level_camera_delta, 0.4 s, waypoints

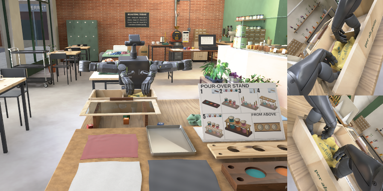R -111 508 1959, 1 99 -17, 55 -15 -82, 31, tips 15 23 124, 21 70 125, 4 70 126, -12 70 122, -28 71 109. L 19 509 1967, 0 98 -17, 51 15 85, 31, tips 15 -23 124, 21 -69 125, 4 -69 125, -13 -70 122, -28 -72 109. Base. Camera 1391, 0 26 97, 100 0 0

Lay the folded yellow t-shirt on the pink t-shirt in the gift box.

R499487500502500500498t500501500i500499500m500500500r500500500l499500501 L501487500502500500499t500499500i500500500m500500500r500500500l500500500
